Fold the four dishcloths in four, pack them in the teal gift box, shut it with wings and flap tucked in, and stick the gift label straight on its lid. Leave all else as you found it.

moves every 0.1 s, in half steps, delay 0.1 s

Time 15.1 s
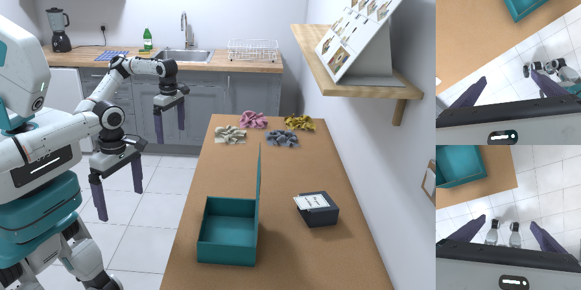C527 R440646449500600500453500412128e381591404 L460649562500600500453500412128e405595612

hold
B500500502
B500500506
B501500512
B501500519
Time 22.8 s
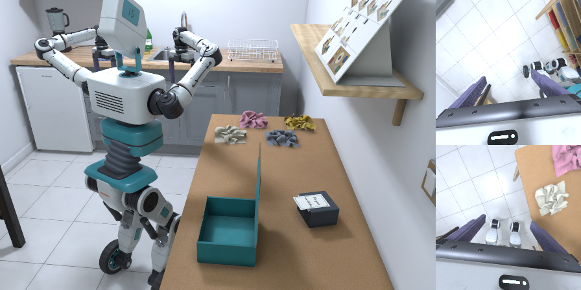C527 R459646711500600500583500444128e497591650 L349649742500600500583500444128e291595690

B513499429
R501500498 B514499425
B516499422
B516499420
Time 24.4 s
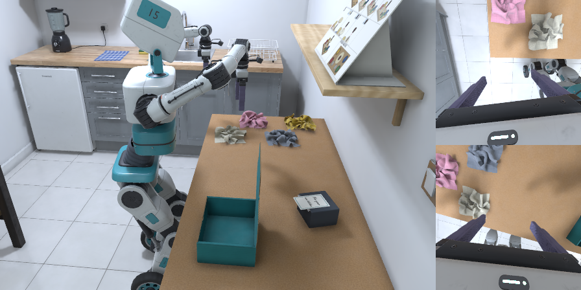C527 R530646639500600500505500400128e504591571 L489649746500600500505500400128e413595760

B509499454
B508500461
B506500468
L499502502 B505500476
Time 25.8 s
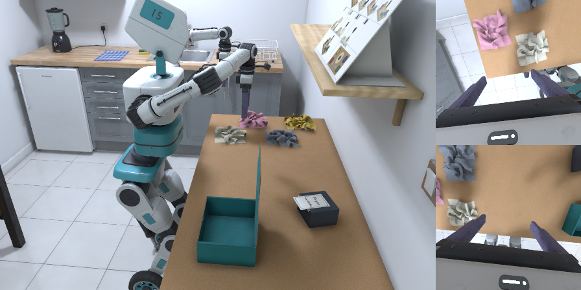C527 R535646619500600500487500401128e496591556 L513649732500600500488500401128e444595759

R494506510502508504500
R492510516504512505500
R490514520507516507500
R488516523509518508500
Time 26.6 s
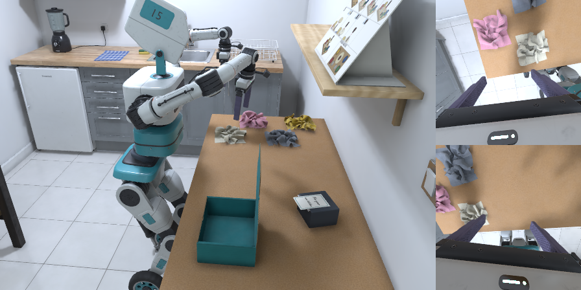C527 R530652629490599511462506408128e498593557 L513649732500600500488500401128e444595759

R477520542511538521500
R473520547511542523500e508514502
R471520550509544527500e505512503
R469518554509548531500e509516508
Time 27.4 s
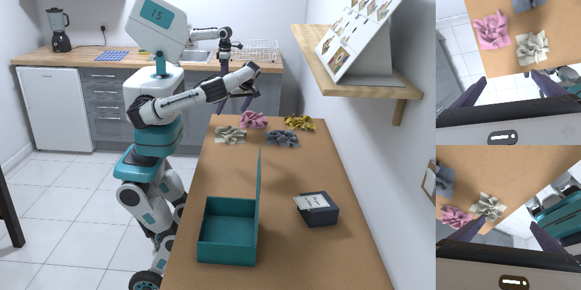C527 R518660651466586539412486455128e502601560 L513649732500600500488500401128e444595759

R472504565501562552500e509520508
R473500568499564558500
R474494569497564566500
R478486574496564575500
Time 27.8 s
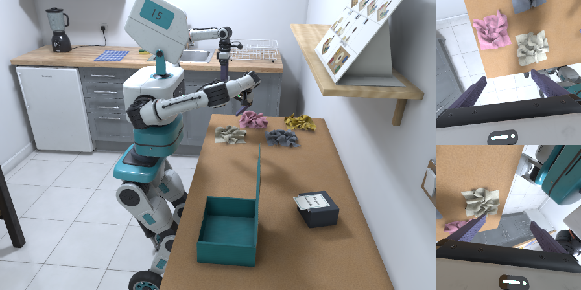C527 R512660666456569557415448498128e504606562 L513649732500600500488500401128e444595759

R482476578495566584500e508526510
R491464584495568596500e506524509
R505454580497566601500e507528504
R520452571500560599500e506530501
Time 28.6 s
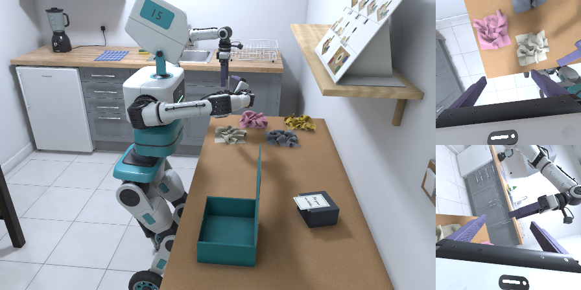C527 R517645695470511595552419526128e507618565 L513649732500600500488500401128e444595759

R566506522498542583500e503520499
R567524513495540584500e502522497
R561542504493538585500e503520499
R553560497490538585500e501514498
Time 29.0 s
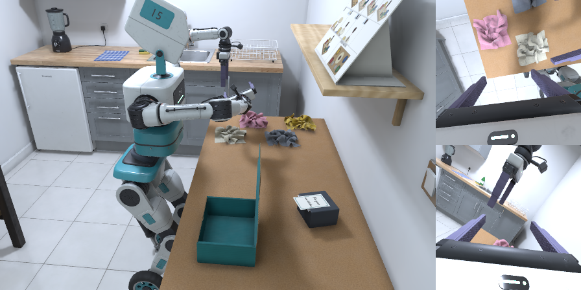C527 R531648700497503600595469504128e508622565 L513649732500600500488500401128e444595759

R544574494488536584500e501516498
R531586491485532582500e501514503
R517596487480530579500e501512503
R506606483472528572500e501516506
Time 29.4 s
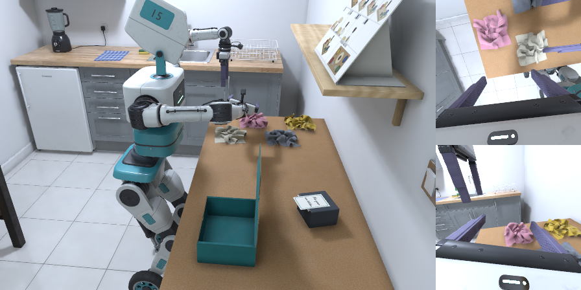C527 R540665698516519597593530478128e508625565 L513649732500600500488500401128e444595759

R491606480466522559500e501514510
R482598480462512540500e501508517 Le500500500
R481576481458500519500e500502519
R484552481458488503500e500496523
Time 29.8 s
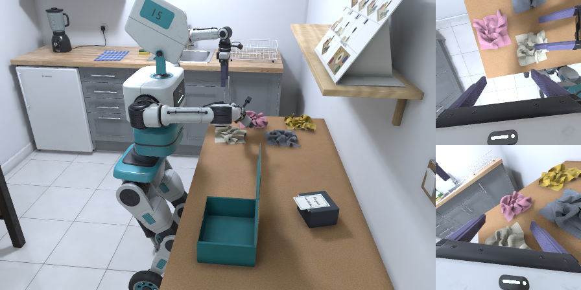C527 R538687694516550585571554455128e508628567 L513649732500600500488500401128e444595759

R488536478460480492500e500494523
R493526477463476484500e500494523
R497516477465474481500e500496523
R501510475467472482500
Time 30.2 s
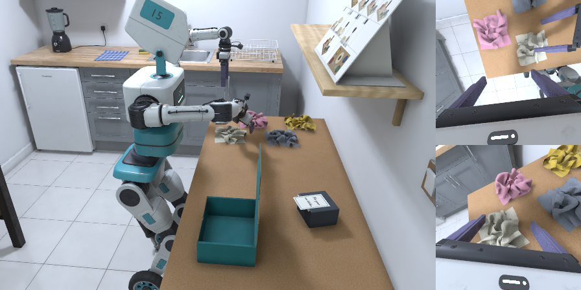C527 R535695689509572569582534454128e508628572 L513649732500600500488500401128e444595759

R504506474470472484500
R504504474473472483500e497494520
R501500475474474484500e498500518
R501496475477476488500e498500518
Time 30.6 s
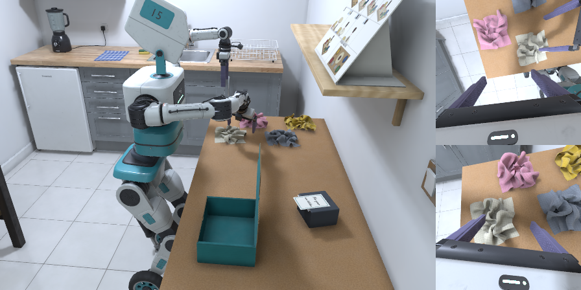C527 R536696684506584553593514467128e508626577 L513649732500600500488500401128e444595759

R502496478479478492500e497494517
R502498478483480494500e498494515
R501494479485484493500e498492511
R499496483487486494500e499500509
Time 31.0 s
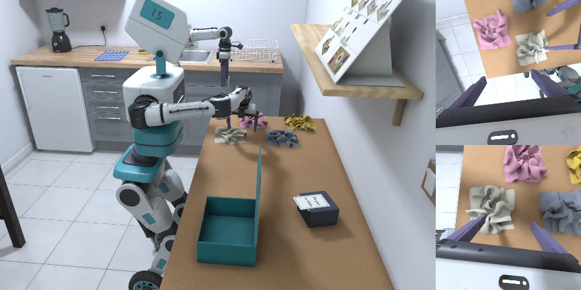C527 R536695679504591541598504482128e507626580 L513649732500600500488500401128e444595759

R498496487490488496500
R499496490492492498500
R500500493494494499500
R500498496
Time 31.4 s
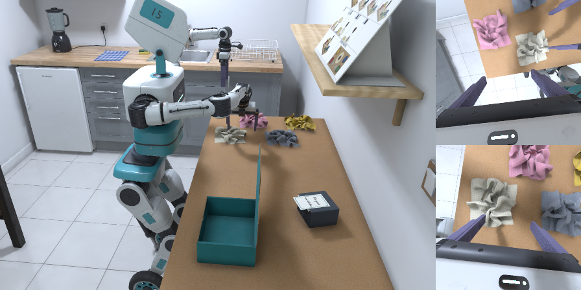C527 R536694676504594535599500490128e507625582 L513649732500600500488500401128e444595759

hold
hold
hold
R500500500500500500494 L504506498498506499494
R500500500500500500488 L506510494498510499488
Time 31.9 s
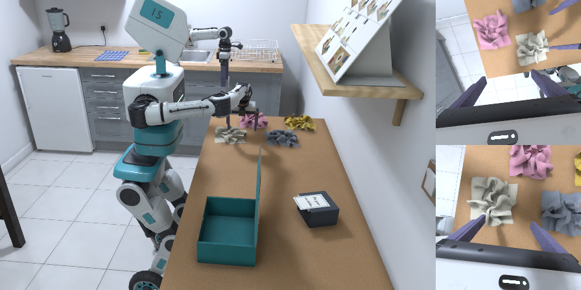C527 R536694675503594534600500490128e507625582 L513649732500600500488500401128e444595759

L509514494497514498500
R500500500500500500482 L510518492497518498482
L511522490498520496500
R500500500500500500493 L513522489496522495494
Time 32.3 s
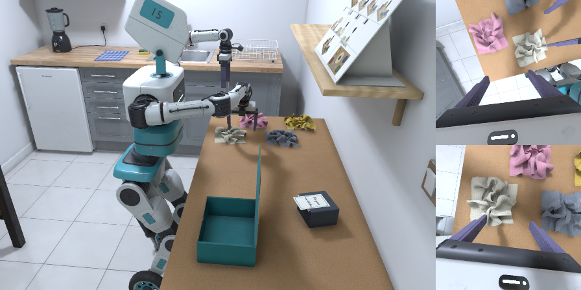C527 R536694675503594534600500490111e507625582 L514652731501600498477498403110e445598760

L515524488495524497500
R500500500500500500494 L515528488495526497493
L517530487494528494500
R500500500500500500494 L518530485494530494494
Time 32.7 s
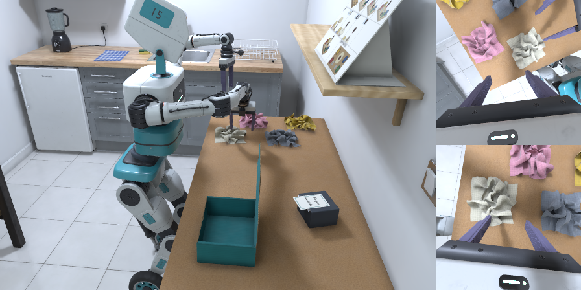C527 R536694675503594534600500490098e507625582 L517658728503600494460496408097e448603763

L518530485493530496500
R500502500500500500494 L518532485493530496494
L518534485494532494500
R500500500500500500494 L519534484494534494494
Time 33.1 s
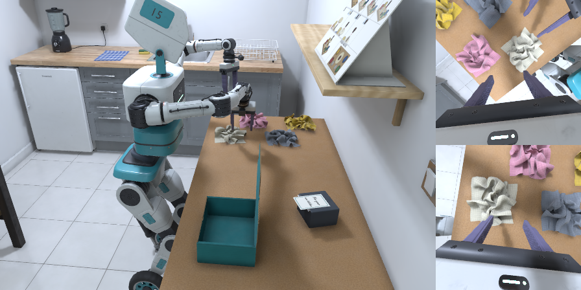C527 R536694675504594534600500490086e507625582 L521665725505599488440493420085e451611765

L521534485494534494500
R500500500500500500494 L522534483493534493494
L519534484493534493500
R500500500500500500493 L519534484494532494494
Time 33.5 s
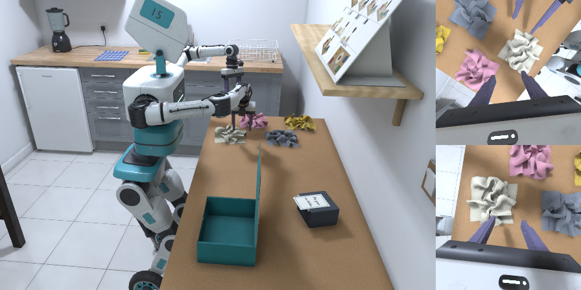C527 R536694675504594534600500490074e507625582 L526672721505598482421493439073e455619766

L521534485493532496500e532578498
R500500500499500502494 L521534485493532496494
L518532485494532494500
R500498500500500500494 L518530485494530494493
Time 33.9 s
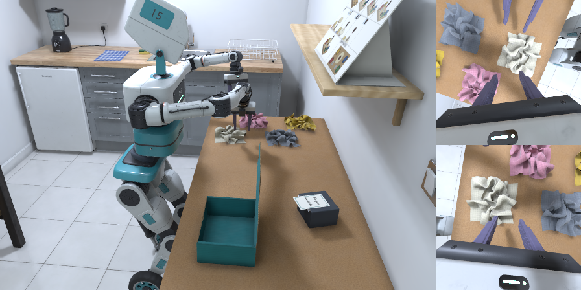C527 R536694675503594534600500490061e507625582 L530680718503597475408493461061e462634765

L516530486496530495500
R500502500500500500494 L516530486496528495494
L516526489496526495500
R500500500500500500494 L513524489495524497494
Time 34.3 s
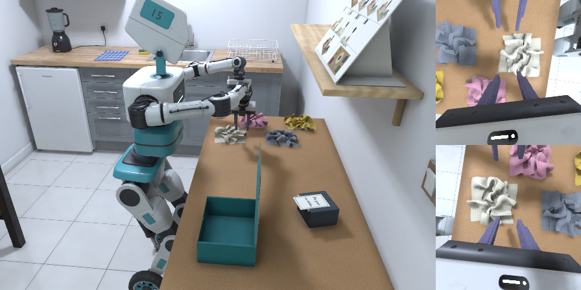C527 R536694675503594534600500490049e507625582 L534686715501596471401496483048e467643763

L513522489495520497500
R500500500500500500494 L511520490498518496494
L510518492498516496500
R500500500500500500494 L509514494497514498494
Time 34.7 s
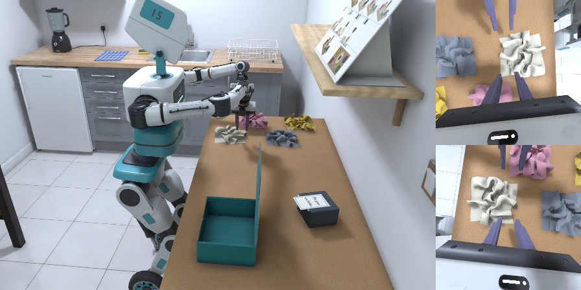C527 R536694675503594534600500490037e507625582 L537691713498595468400498500036e471649760

L508510495498512499500
L505508496499508497500
hold
hold
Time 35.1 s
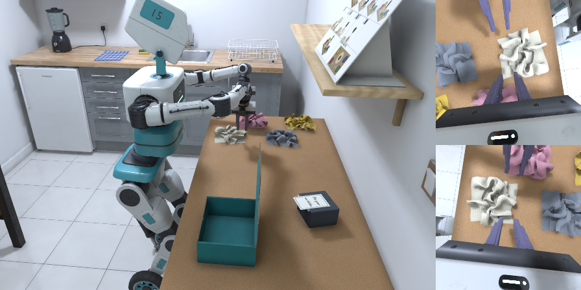C527 R536694675503594534600500490031e507625582 L538694711497594466400500509030e473652759

hold
R500510500500496500500 L501512498506498501500
R501522503500492500500 L503524495512496500500
R502532504500490500500 L505532491517494499500
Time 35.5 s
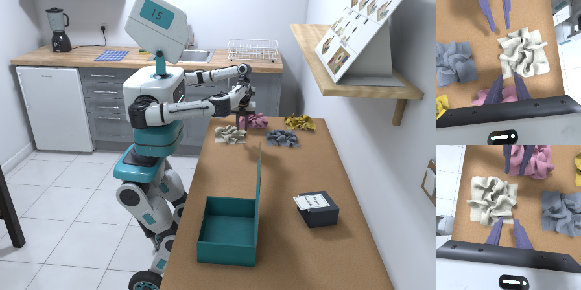C527 R536695675503594534600500492031e507626582 L538695711497595468400500509030e473652759

R500536504500488500500 L505536491520492498497
R500538504500488500500 L502538492520492498500
R502536504500490500497 L502538492520494498500
R502532504500492500500 L501534494514496499500
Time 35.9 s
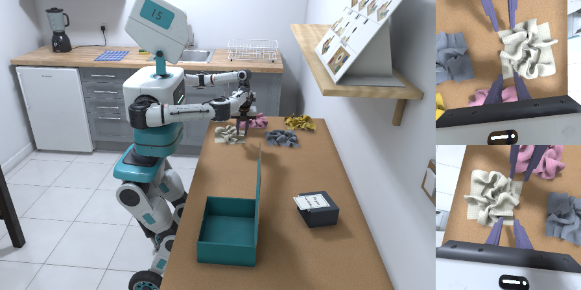C527 R536702676500594534600500500031e507631585 L539703709499598481400500503029e476656756

R501528503501494498500 L502530497510496499500
R500522500 L501524498
R500518500 L500518500
R500516500 L500516500
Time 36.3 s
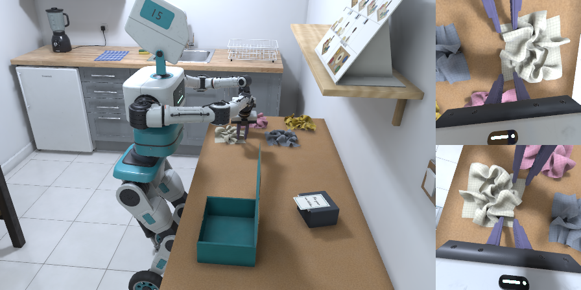C527 R536708677499594534600500505028e506635586 L540709708500599490400500501027e477659755

R500514500 L500516500
R501512498 L500512500
R500512500 L499512502
R500508500 L500508500
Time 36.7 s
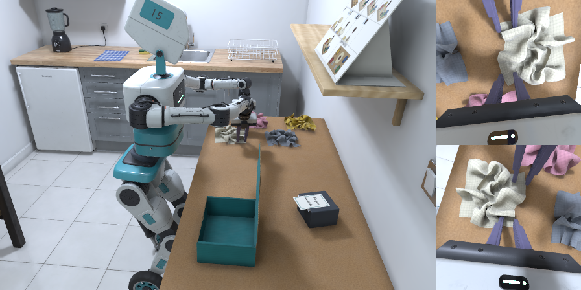C527 R536712677499594534600500505028e506637586 L540712708500599489400500501027e477659754

R500504500 L500504500
L500504500
hold
hold
R500502500500500500495 L500504500500500500494
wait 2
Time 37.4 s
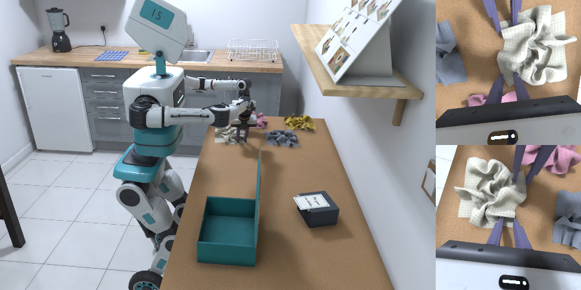C527 R536713677499594535600500504028e506638586 L540713708500599489400500501027e477660754

hold
hold
hold
R502502501499500502494 L500504500500500500495
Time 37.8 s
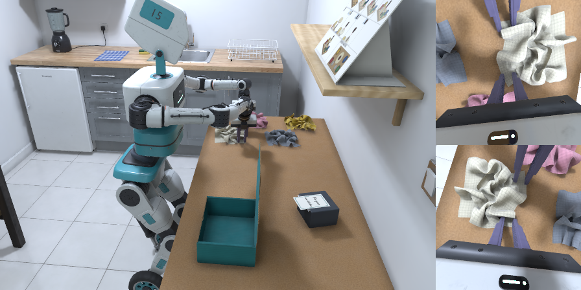C527 R536713677499594535600500504023e506638586 L539713709500599489400500501021e477660754

hold
hold
hold
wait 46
R500502500500500500495 L503504499500500500494
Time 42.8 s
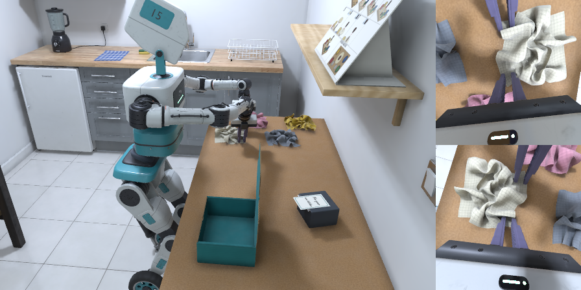C527 R536713677498594534600500504017e506638586 L539713709500599490400500501017e477660754

hold
R500502500500500500495
hold
R500502500500500500497
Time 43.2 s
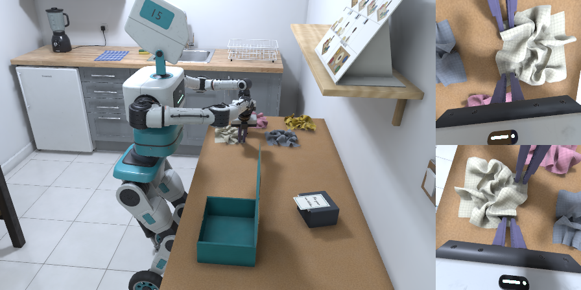C527 R536713677498594534600500504013e506638586 L539713709499599490400499501011e477660754

Re501492503
R502502501500500500496 L500502500501500498497
L500504500500500500497
L500504500498500499497
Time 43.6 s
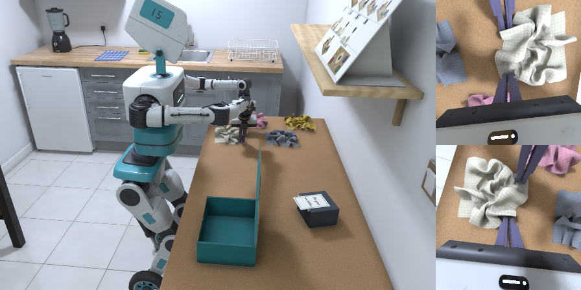C527 R536713677498594534600500504007e506637586 L539713709500600490400500501006e477659754

hold
L501504498500500500508
hold
R499502502500500500497
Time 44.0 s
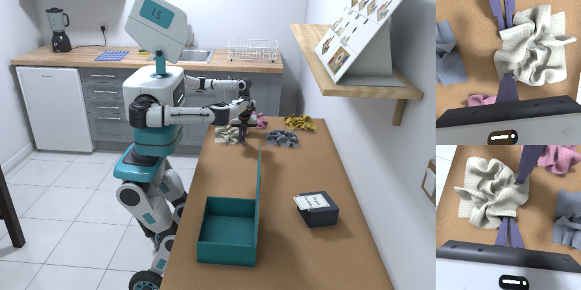C527 R536713677498594534600500504007e506637586 L539713708500599490400500501000e477659754

hold
hold
R500502500500500500509 L500502500500500500497
hold
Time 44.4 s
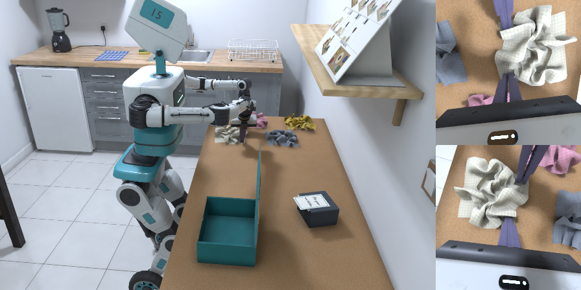C527 R536713677499594534600500504000e506637586 L540713708500599490400500500006e477659754

hold
L498504499500500500509
hold
hold
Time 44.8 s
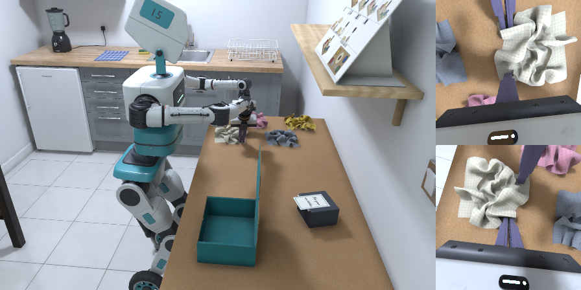C527 R536713677499594534600500504005e506637586 L540713708500600490400500500000e477659754

hold
R500502500500500500495 L500504500500500500495
hold
hold
hold
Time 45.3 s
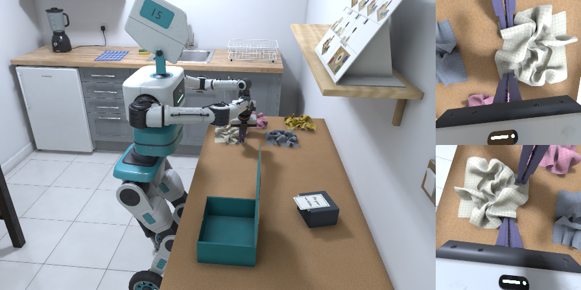C527 R536713677499594534600500505000e506637586 L540713708500600490400500500005e477659754

hold
hold
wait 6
R500496500 L500498500
R500490500 L500490500
